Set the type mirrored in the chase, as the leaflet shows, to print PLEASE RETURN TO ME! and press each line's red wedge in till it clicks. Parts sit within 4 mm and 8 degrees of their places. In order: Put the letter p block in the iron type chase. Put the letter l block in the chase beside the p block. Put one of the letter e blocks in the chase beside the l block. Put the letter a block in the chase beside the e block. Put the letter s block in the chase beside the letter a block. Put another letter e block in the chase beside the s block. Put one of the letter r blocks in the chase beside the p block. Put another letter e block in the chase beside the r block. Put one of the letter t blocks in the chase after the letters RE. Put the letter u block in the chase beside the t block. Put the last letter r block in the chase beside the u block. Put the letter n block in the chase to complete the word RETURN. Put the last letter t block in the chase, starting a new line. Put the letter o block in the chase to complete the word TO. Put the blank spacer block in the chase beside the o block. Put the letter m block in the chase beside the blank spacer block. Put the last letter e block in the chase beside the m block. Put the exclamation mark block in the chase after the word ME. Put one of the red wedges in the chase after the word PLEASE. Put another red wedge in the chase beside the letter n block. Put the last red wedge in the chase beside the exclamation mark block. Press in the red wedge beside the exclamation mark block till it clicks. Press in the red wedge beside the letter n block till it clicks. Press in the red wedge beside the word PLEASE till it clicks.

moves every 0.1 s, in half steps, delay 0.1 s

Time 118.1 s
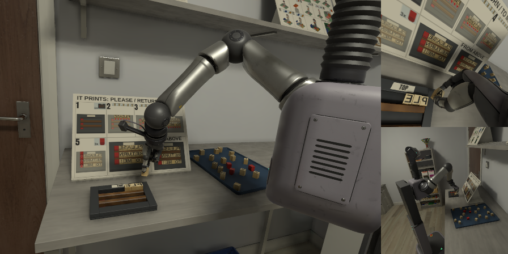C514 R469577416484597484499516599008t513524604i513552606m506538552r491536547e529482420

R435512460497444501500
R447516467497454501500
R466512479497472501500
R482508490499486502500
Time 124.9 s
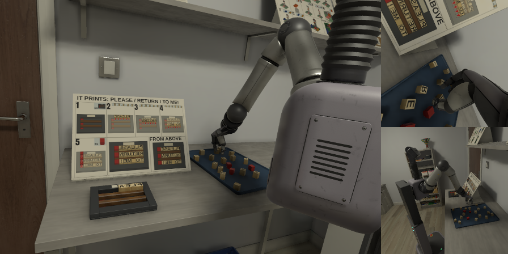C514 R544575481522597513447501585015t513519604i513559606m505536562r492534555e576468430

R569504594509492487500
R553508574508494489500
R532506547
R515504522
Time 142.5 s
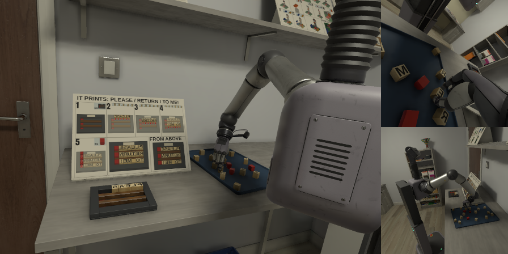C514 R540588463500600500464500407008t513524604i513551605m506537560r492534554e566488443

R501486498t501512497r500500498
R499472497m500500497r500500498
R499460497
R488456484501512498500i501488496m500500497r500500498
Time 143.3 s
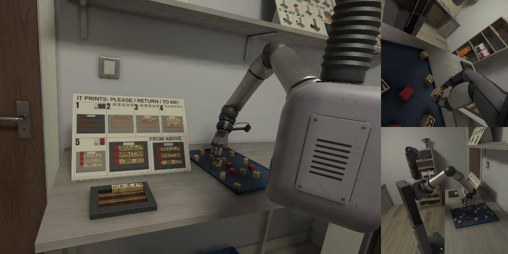C514 R532579454502600502442502419007t512524604i513552606m506537554r492534549e567476437

R412490418505578496500e489456462
R409492421505580496500
R405494424503580495500m500501499r500501499
R403496427503580495500
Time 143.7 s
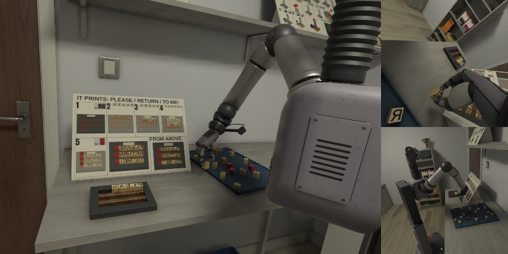C514 R516577441506600503411507456007t512524604i513552606m506537553r492535548e565469430

R404498430500578496500
R405498435500574496500
R407498441500568496500
R405498444500568496500
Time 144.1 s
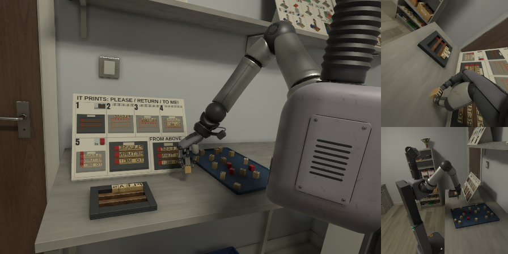C514 R502577430510599500401510495008t512524604i513552606m506538552r492536547e562471432

R398498445500572496500e437546516
R389498445499576497500
R384500442499578497500
R377502441499580497500
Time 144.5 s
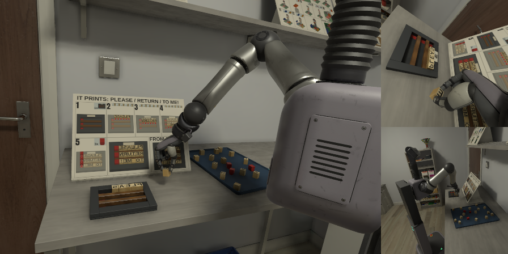C514 R483577421513599494409514539008t512524604i513552606m506538552r492536547e546478431

R376504440499580497500
R380506444498576499500
R389506449498570499500
R406508456498558499500
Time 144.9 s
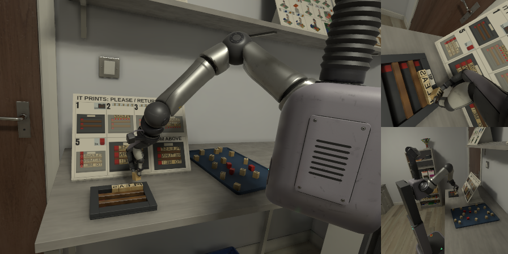C514 R459579410510599487442516580008t512524604i513552606m506538552r492536547e525485417

R426510465498546499500
R449510477497530501500
R473506487499516502500
R489502494
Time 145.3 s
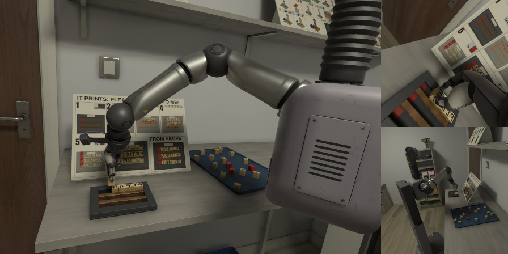C514 R448581405507598484461518590008t512524604i513552606m506538552r492536547e517493410

R498500499502502501500
hold
hold
hold
hold
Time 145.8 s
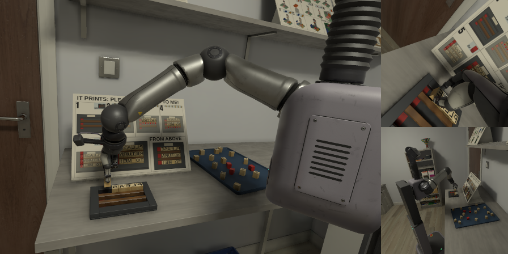C514 R448581405507598484462517591008t512524604i513552606m506538552r492536547e516494409

hold
hold
R503498499
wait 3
R502504501504502502500
R504510502507502504500
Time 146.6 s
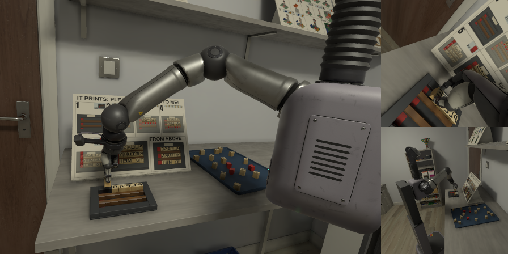C514 R448581405506599485462516591008t512524604i513552606m506538552r492536547e516493409

R502516501
R503518499
R502516501
R502514501502500501500
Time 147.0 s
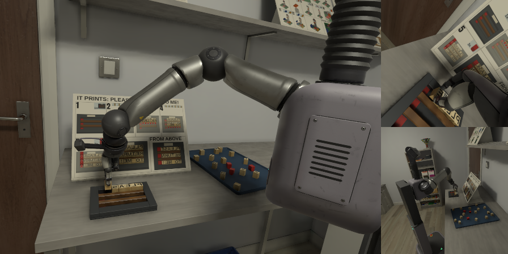C514 R448584406505599487463514592008t512524604i513552606m506538552r492536547e515495408

R500510500504500500500
R501508498510500503500
R505510496517500507500
R508512493522500510500
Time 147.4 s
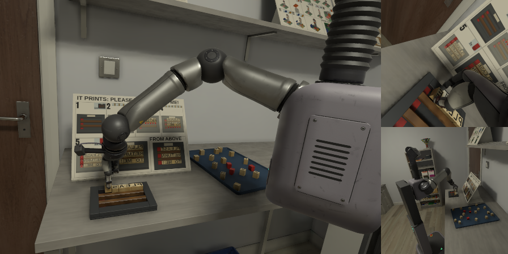C514 R449586406503600494462507592008t513524604i513552606m506538552r492536547e514495406

R508512493522500510500
R506510494517500507500
R503506495511500506500
hold
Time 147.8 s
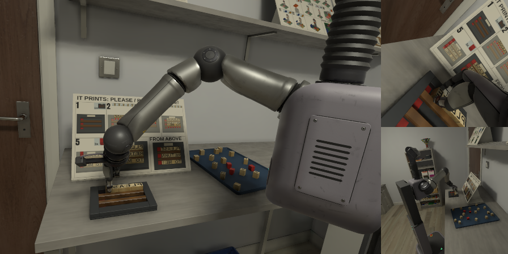C514 R449588405498600503462496593008t513524604i513552606m506538552r492536547e512495401

R501498498502500501500
hold
hold
Rt501508498i501491497
Rt500503499i500497499
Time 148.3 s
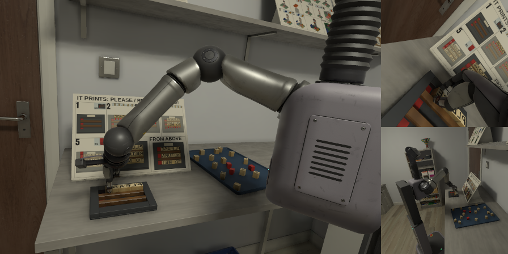C514 R449588405498600504462496593008t513524604i513552606m506538552r492536547e512495401

Rt500499500i500501500
Rt500498500i500502500
Rt500497500i500503500
Rt500496500i500504500
Rt500496500i500506500m500499504r500499504
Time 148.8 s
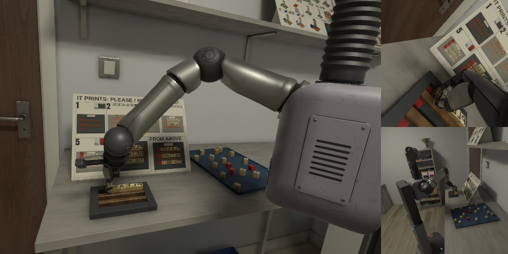C514 R449588405498600504462496593013t512521604i513555606m506538552r492536547e512495401

Rt500499500i500504500m500498506
Rm500499507r500500505
Rm499499506r500499505
Rm499500504
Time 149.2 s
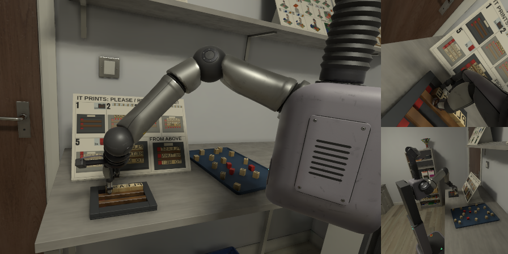C514 R449588405498600504462496593015t512520604i513559606m506536559r492535552e512495401

R504498497r500499503
hold
R502494496m500501501
R502488496
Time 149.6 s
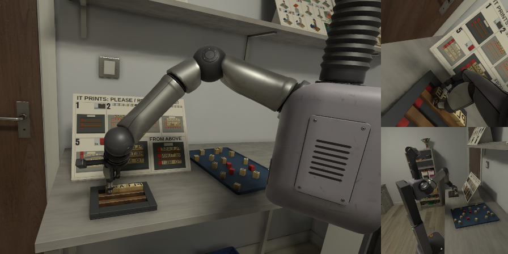C514 R449588405498600504462496593016t512520604i513560606m505536562r492534555e512495401

R501478498
R502470501500498500500
R513466509498480499500
R526466519496458498500
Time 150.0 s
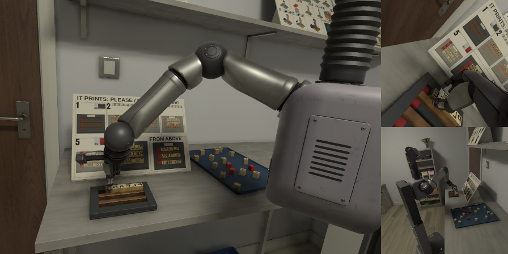C514 R450583406498600503456496590016t512520604i513560606m505537562r492534555e514491402

R542470527493440496500
R555476529491428495500
R565480531494422494500
R572484530494420494500
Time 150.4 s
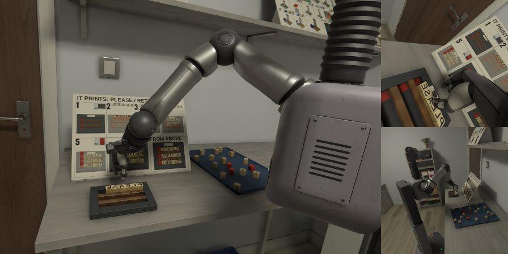C514 R458579411500600499426501567016t512520604i513560606m505537562r492534555e525481413

R579486531497420494500
R585488532497420494500
R591488533498420495500
R597490534497420496500
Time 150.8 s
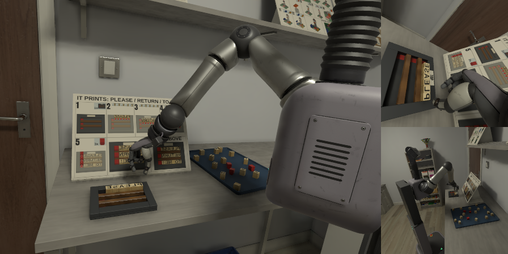C514 R473577417504600499403504524016t512520604i513560606m505537562r492534555e541475425

R603490537499420497500
R606490539499420497500
R610492544501420498500
R615492548500420500500
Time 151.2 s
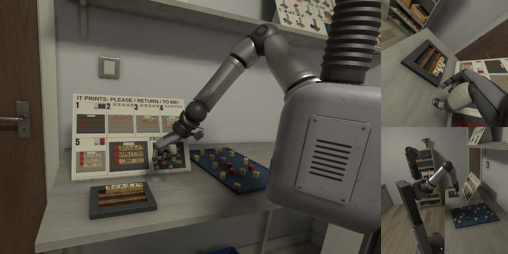C514 R492575424505600501403505474016t512520604i513560606m505537562r492534555e556472430

R621494554500420500500e566492513
R625494559500420500500e558498511
R628494562499420502500e552504512
R630496563497422501500
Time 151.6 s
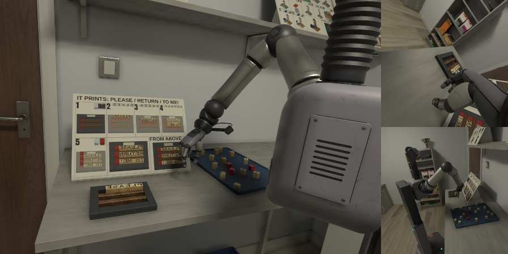C514 R513574434502600502428503431016t512520604i513560606m505537562r492534555e569471433

R624498565497428501500
R614502562497434501500
R595504556498446499500
R576508545498456499500
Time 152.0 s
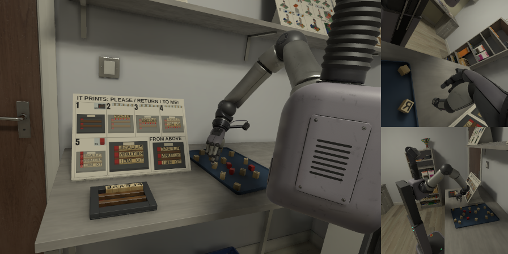C514 R534575445499600500462500408016t512520604i513560606m505537562r492534555e576475436

R547506530499474497500
R523504517501486498500
hold
hold
